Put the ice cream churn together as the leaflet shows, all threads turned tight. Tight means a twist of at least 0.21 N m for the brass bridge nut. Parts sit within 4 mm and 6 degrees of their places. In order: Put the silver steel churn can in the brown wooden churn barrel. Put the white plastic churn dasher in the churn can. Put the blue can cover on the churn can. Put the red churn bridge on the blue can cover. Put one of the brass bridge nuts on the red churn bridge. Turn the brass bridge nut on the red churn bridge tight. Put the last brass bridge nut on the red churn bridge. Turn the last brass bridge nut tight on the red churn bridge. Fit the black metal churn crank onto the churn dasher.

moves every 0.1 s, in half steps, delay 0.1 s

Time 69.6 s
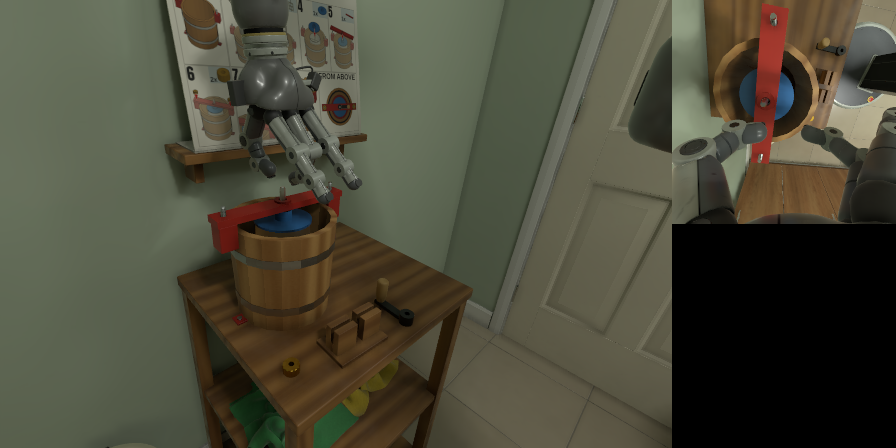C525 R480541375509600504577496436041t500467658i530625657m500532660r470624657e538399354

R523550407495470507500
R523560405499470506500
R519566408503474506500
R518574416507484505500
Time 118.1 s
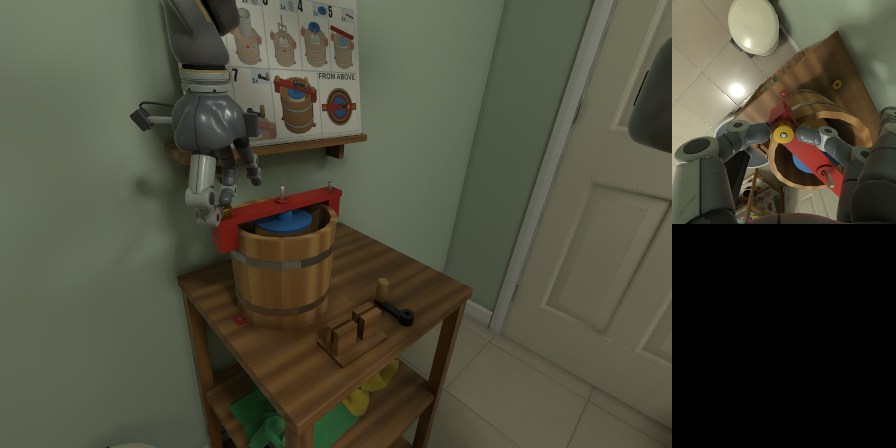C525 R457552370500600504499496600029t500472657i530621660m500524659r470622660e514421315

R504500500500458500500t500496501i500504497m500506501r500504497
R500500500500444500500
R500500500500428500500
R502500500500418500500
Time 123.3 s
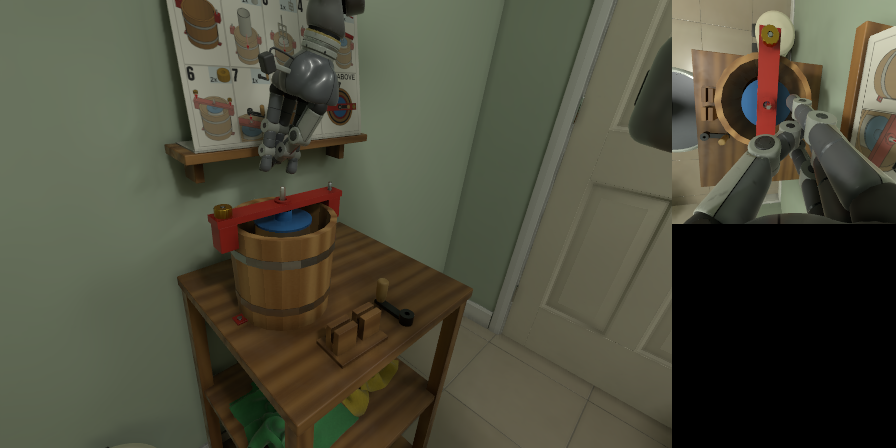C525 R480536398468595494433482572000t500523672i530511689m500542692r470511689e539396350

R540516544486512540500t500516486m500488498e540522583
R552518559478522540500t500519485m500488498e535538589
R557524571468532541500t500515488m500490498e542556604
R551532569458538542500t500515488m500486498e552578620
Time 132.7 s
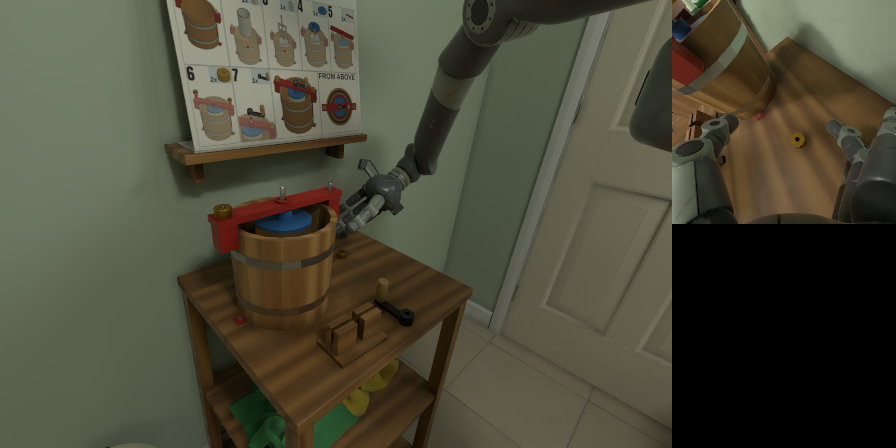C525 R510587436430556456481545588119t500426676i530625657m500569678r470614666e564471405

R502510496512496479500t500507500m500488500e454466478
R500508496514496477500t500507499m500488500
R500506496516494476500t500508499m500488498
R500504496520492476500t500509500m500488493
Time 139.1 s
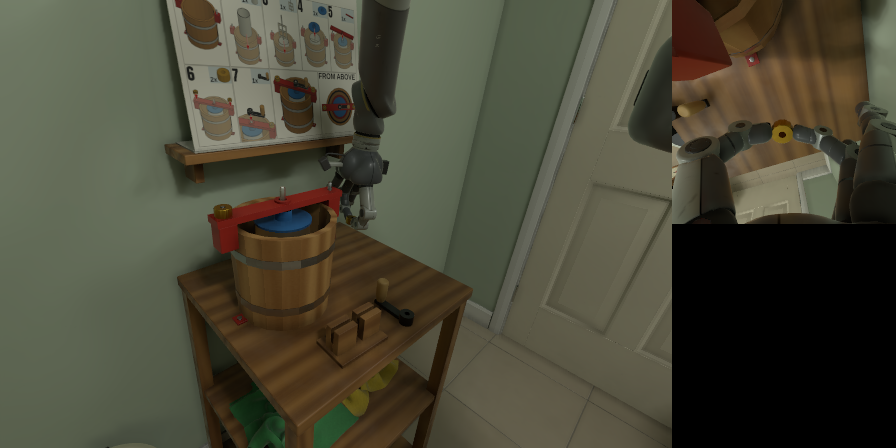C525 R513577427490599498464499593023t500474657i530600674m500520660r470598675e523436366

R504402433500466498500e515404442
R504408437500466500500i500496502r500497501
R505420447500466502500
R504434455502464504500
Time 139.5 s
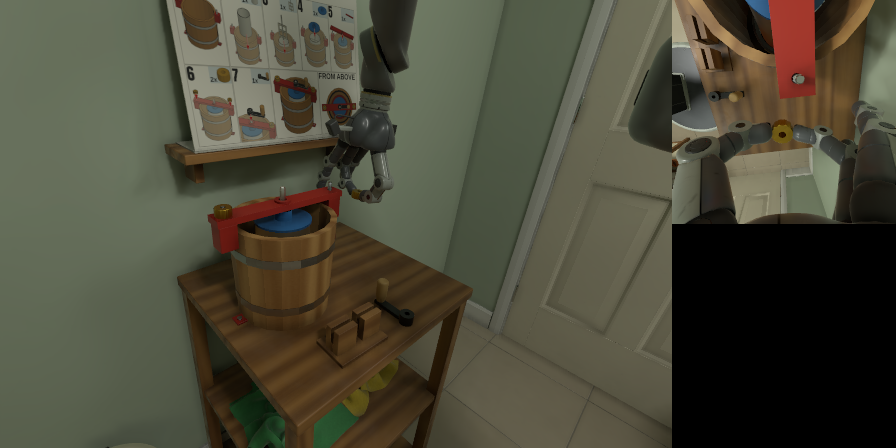C525 R514556413489599497443497582023t500474657i530596676m500520660r470596676e527414354

R505452465504456504500
R503466472504446504500
R500478478508434501500e524472494
R494486482510426499500
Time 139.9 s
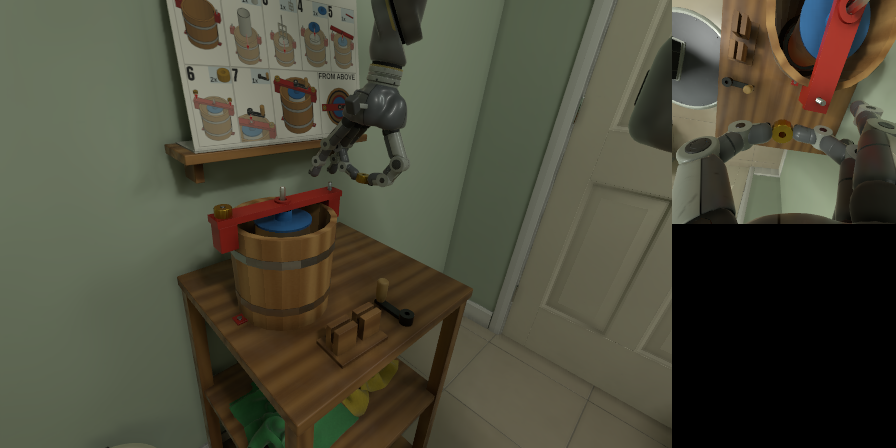C525 R515546406487599497417491556023t500474657i530595676m500520660r470595676e536400350

R485490489510432495500
R478492498508446495500
R460490506506460495500
R449486511505472493500
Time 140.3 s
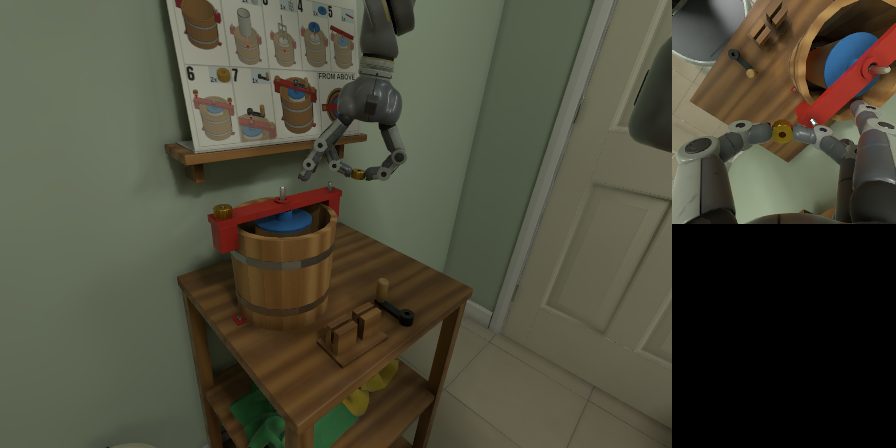C525 R509544405491600499401491508023t500474657i530595676m500520660r470595676e537397348

R447494513503486494500
R451506513502496496500
R469518511
R484520506
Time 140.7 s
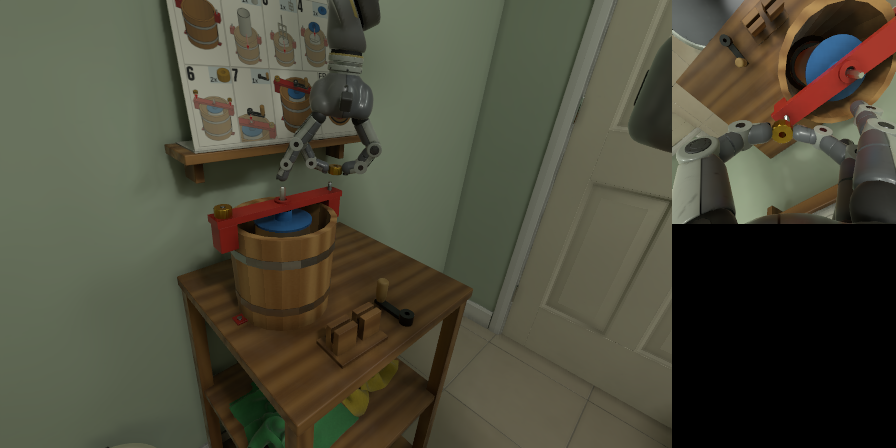C525 R500544407495600500400495500023t500474657i530595676m500520660r470595676e532402346

R496512500
R500504500
hold
hold
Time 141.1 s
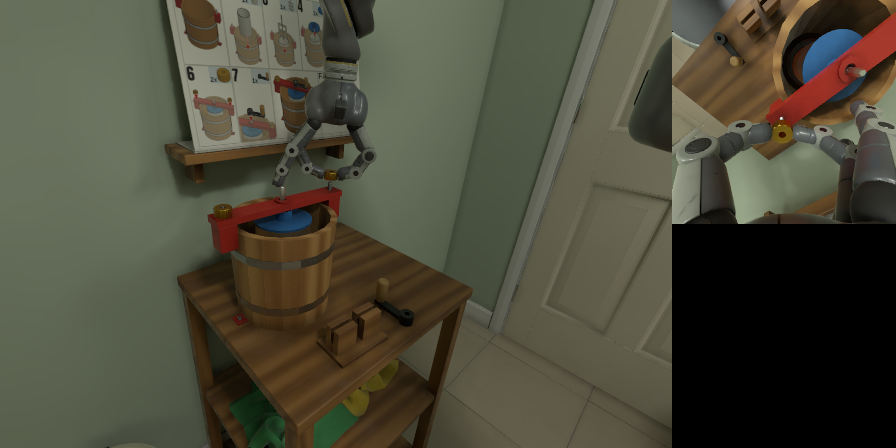C525 R499547407495600500400495501023t500474657i530595676m500520660r470595676e530404347

R500500500
R500504500
R500508500
R500510500
R500508500
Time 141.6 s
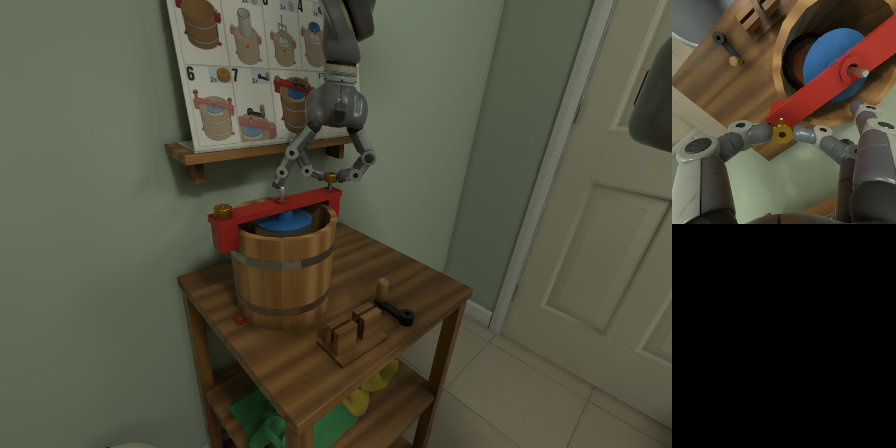C525 R499548407495600500400495501023t500474657i530595676m500520660r470595676e530405348

R502508500
R502508500e492510497
R500508500e492510497
R500510500e494508501
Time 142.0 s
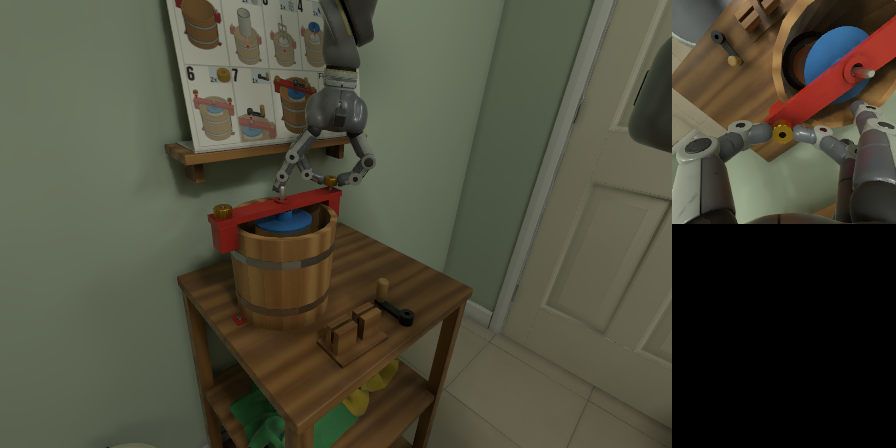C525 R499550407495600500400495501023t500474657i530595676m500520660r470595676e529406348

R502510502e496506504
R502506500e498504502
Re500500502
R502500500
hold
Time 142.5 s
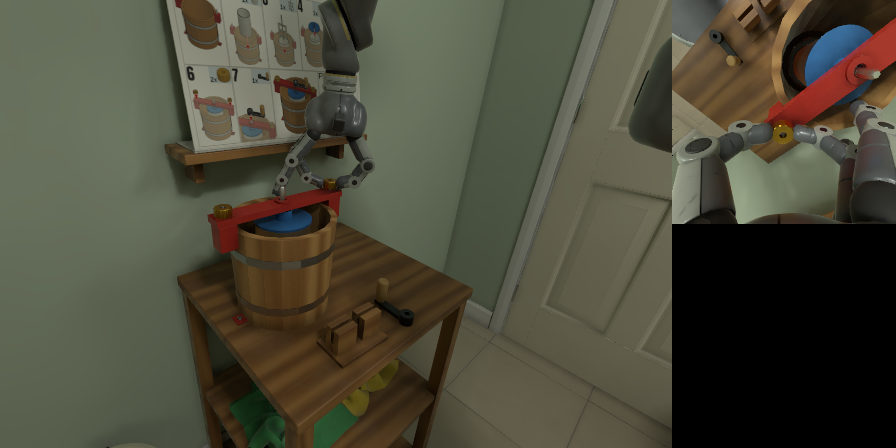C525 R499551407495600500400495501022t500475657i530595676m500520660r470595676e528408348

hold
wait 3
R502500500500524498500
R502500500500552498500
R502500502500580500500
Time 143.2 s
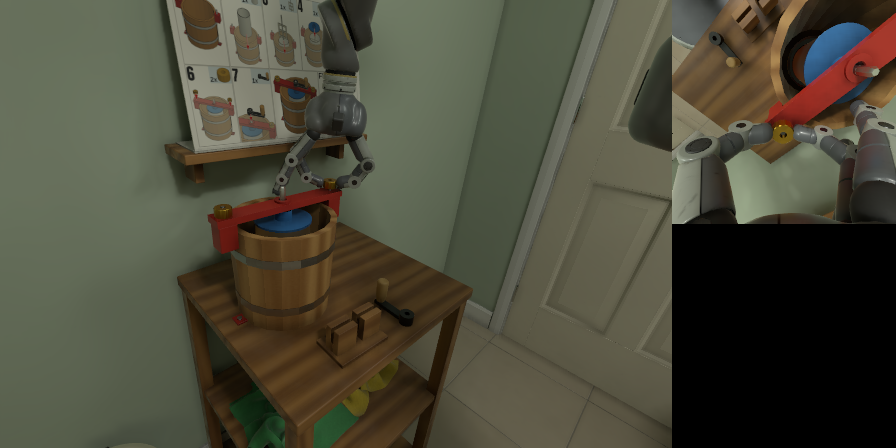C525 R499551408495600500400495508022t500475657i530595676m500521660r470595676e527408347

R502500502500600500500e465528451
R502500500500610500500
R502500500500612500500
R502500500500610500500e465544449
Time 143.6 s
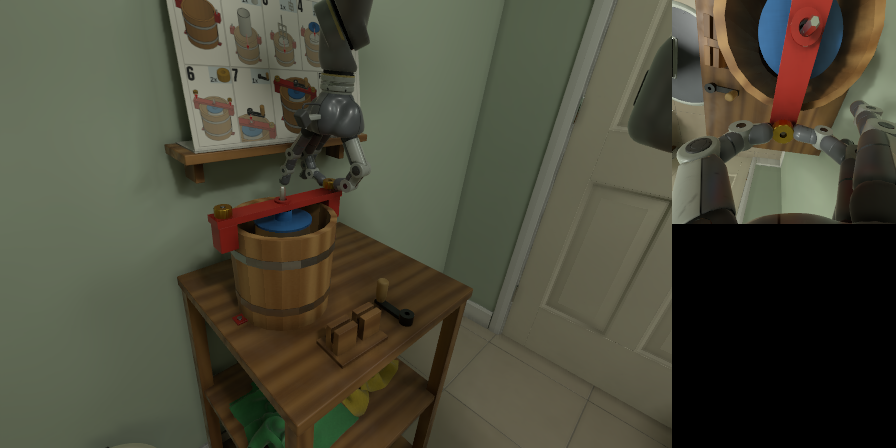C525 R499551408497600503430496571023t500475657i530595676m500521660r470595676e521413338

R502500500500608500500
R502500500502608500500
R502502500500606500500
R502500498500606500500e474552464
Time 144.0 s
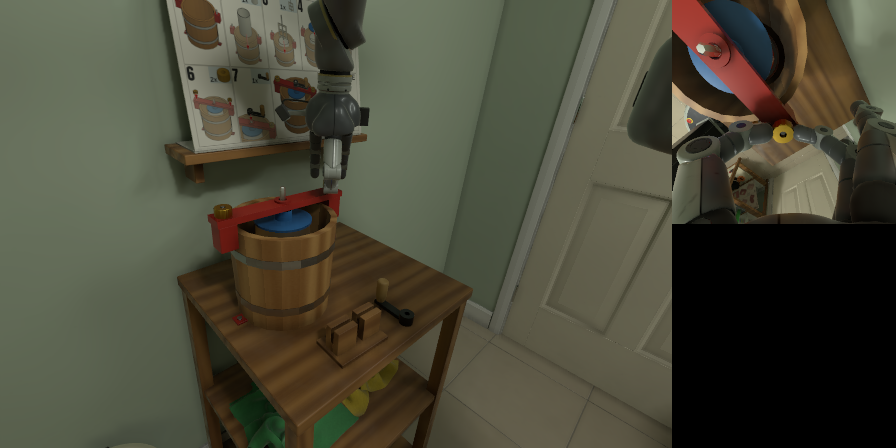C525 R499551408500600504506496600023t500475657i530595676m500521660r470595676e514423327

R502500498500604500500
R500502498500606500500
R500500498500606500500e484552475
R500500498500606500500
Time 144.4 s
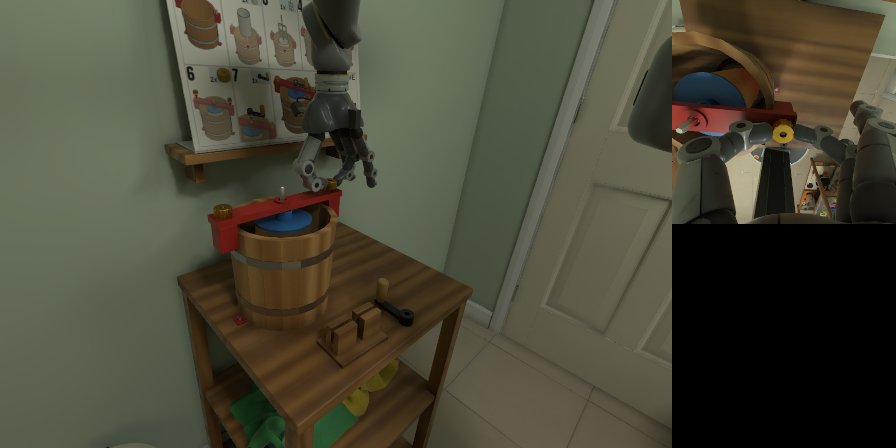C525 R499551408504600502583496555023t500475657i530595676m500521660r470595676e508437320

R500502498500604500500
R500502498500606500500e489550487
R500500498502608500500
R498500498502610500500
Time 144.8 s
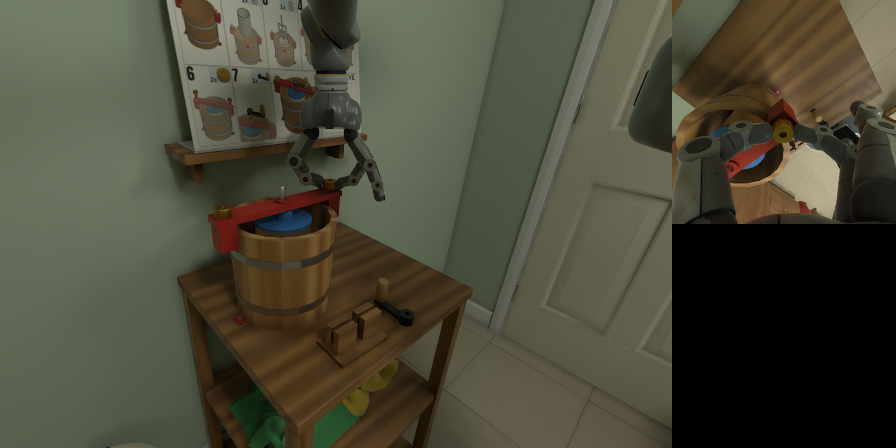C525 R500551408504600498597495476023t500475657i530595676m500521660r470595676e506448317

R498502500500612502500
R498502500500598502500t500502499m500495498e496544496
R498500500500576500500t500499500m500499500
R498500500500534500500t500498500m500501500
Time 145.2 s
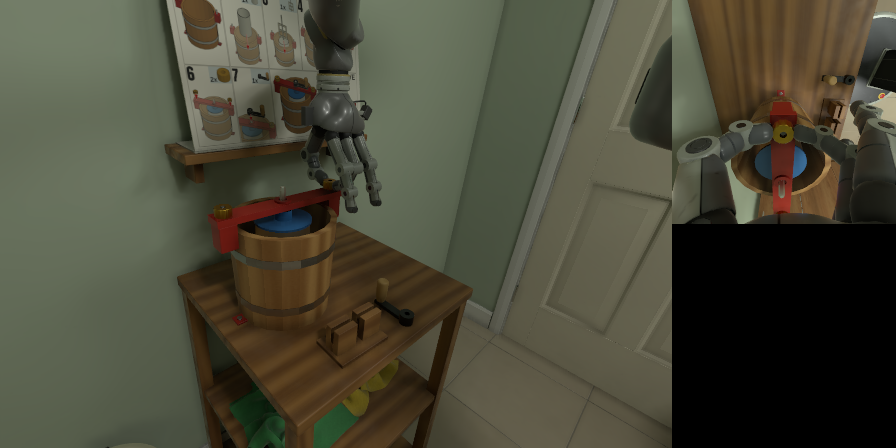C525 R499552407502600497558496419023t500475657i530595676m500521660r470595676e505455315

R500502500500484500500t500497500m500503500
R500502500500440500500t500496500m500503499
R500500502500408500500t500495500i500508496m500506499r500509496
R502498502500392500500t500498501i500517491m500505500r500519490e505460508
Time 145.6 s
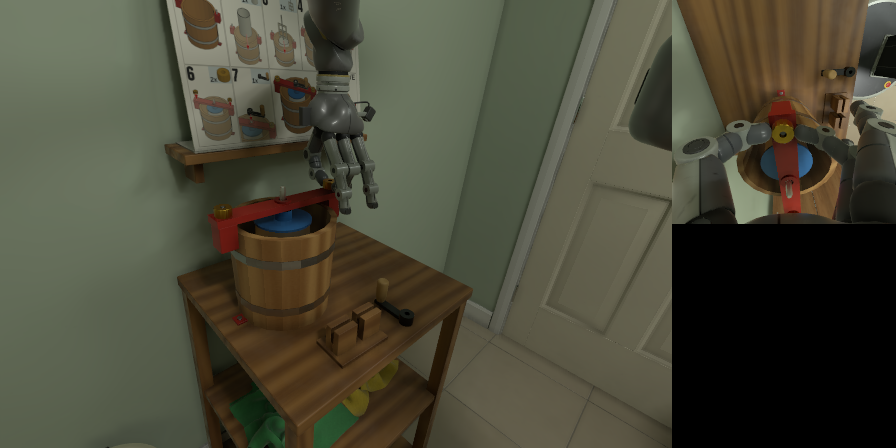C525 R499552407502600497562496422029t500472657i530595676m500524660r470595676e505454315

R502498502500392500500i500518489m500503500r500522486
R500500500500394498500i500514491r500517488
R500500500500394500500i500510492r500511491
R500500500500394500500i500510492r500507494e509458511
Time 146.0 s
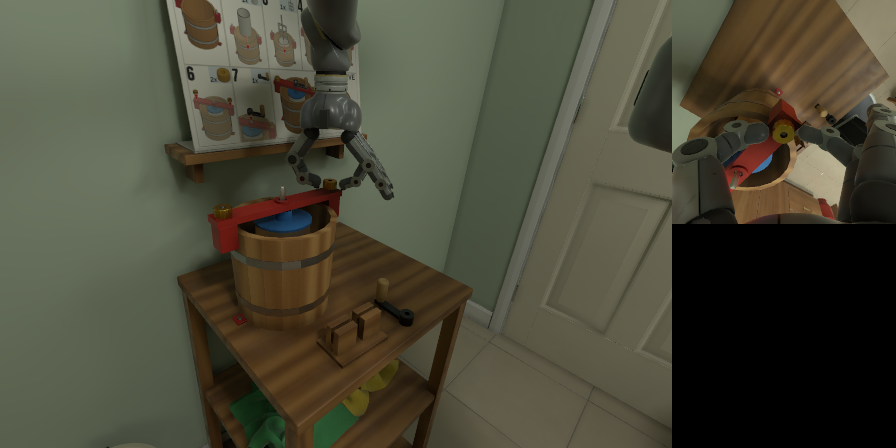C525 R499552408504600499600496492035t500469657i530614666m500528660r470617663e506444318

R502498500500394500500i500507494
R500500498500394500500i500505496
R500500500500396500500r500501499e516452519
R500500502500396500500
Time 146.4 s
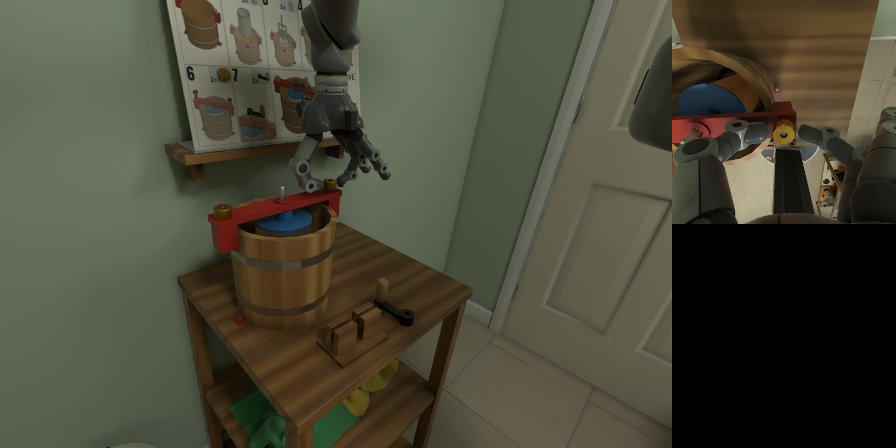C525 R499552408503600502573496568035t500470658i530624658m500528660r470624658e509433321

R500498500500394500500
R502498500500394500500e523452530
R500500500500396500500
R500500498500394500500
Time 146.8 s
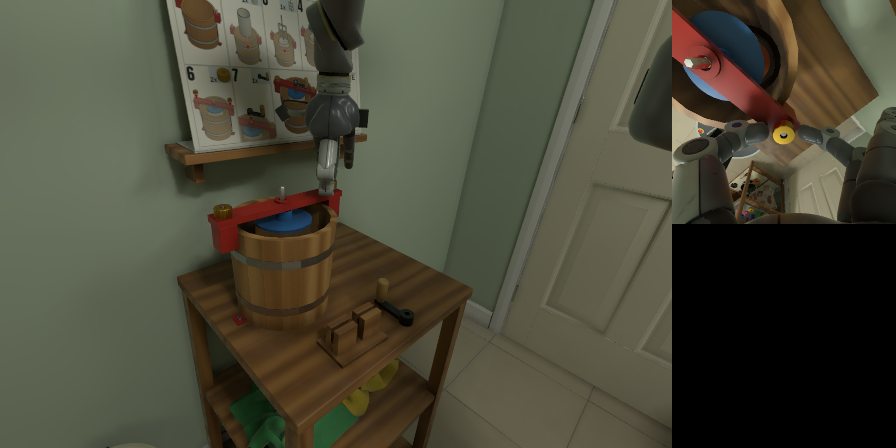C525 R499552408500600504500496600035t500470658i530624658m500528660r470624657e514423328

R500498500500392500500e532458545
R502498500500392500500t500503500m500497500
R500500500500390500500t500505500m500495500
R500500500500392500500m500495500e533472549
